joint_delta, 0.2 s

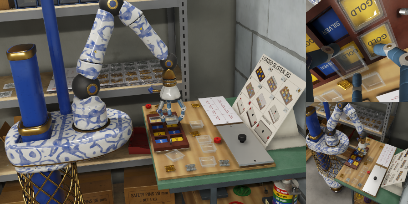R joints -31 21 -27 128 16 35 -37, 404 44 67, -1 0 -100, 87 49 -1, 65, tips 0 -41 147, 34 20 147, -36 21 147. Torso joints 542. Base. Camera 195 -1430 766, 8 92 -39, 99 -12 -6

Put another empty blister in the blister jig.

R501502501500501499499497t500502500i500500500m501499500
